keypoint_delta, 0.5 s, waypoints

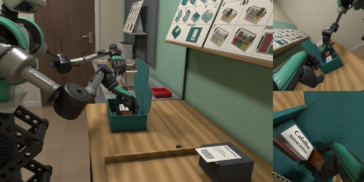R -35 410 1011, 7 92 -38, 98 0 19, 44, tips 15 19 124, 23 78 125, 6 79 125, -10 42 56, -22 42 51. L -108 289 1331, 10 87 -49, -27 50 83, 21, tips 15 -29 124, 21 -65 125, 4 -65 125, -13 -66 122, -28 -67 109. Base. Camera 459, 1 28 96, 100 -3 0

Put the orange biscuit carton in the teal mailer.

R499506500514500504487499499t499503500i500499500m500499500r500500500l500500500 L500500500t501500500i500500500m500500500l500500500 B500500500
